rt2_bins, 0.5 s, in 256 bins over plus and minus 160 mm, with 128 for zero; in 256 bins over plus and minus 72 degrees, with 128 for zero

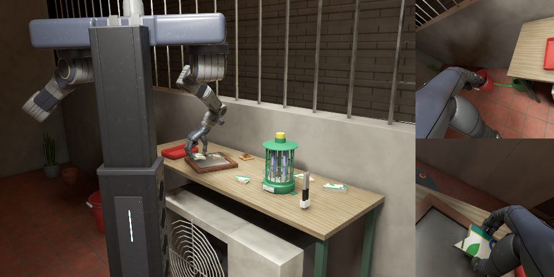R 532 -110 49, 1 1 -100, -43 90 1, 45, tips 15 17 124, 23 77 125, 6 77 125, -10 43 56, -22 42 51. L 497 269 330, 0 0 -100, -100 0 0, 96, tips 15 12 123, 21 -106 124, 4 -106 125, -13 -107 122, -28 -104 102. Base. Camera -1032 -296 568, 96 8 -27, 8 -100 -3

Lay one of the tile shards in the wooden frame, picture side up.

0 131 129 119 127 128 127 175 128 128 128 128 128 128 128 128 128 128 128 128 128 128 128 128 128 128 128 128 128 0 128 128 128 128 128 128 128 128 128 128 128 128 128 128 128 128 128 128
